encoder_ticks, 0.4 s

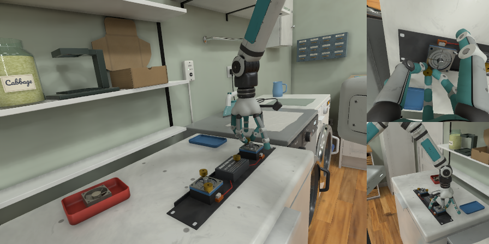R joints -8 42 104 1 33 -70, 579 76 56, 0 0 -100, 22 98 1, 15, tips 0 -15 145, 89 -29 145, 10 12 146, -9 14 145, -95 -31 143. Torso joints 772. Base. Camera -27 470 313, 94 -25 -24, -29 -95 -11
1956,2530,3232,2054,2428,1254,15,0,-15,145,89,-29,145,10,12,146,-9,14,145,-95,-31,143,772,0,0,2048

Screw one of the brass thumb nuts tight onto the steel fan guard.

1955,2532,3229,2049,2429,1819,1,0,-2,138,89,-28,145,0,2,138,-2,5,139,-99,-32,139,772,0,0,2048
